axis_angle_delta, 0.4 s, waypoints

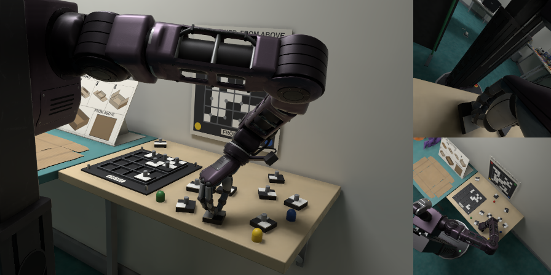R 218 -339 31, 1 0 -100, -65 76 0, 5, tips 12 30 105, 20 47 106, 5 47 105, -8 34 53, -18 33 49. Base. Camera -483 -465 404, 94 21 -28, 23 -97 6

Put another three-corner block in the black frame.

position: 2.8 3.9 4.5; rotation: 0.33 -0.46 -0.83 2.8; gripper: 0.0; thumb: 0.1 0.6 -0.2; index: -0.1 -0.4 -0.1; middle: 0.0 -0.2 -0.1; ring: 0.0 0.1 -0.3; little: 0.1 0.0 -0.2
base: 0.0 0.0 0.0
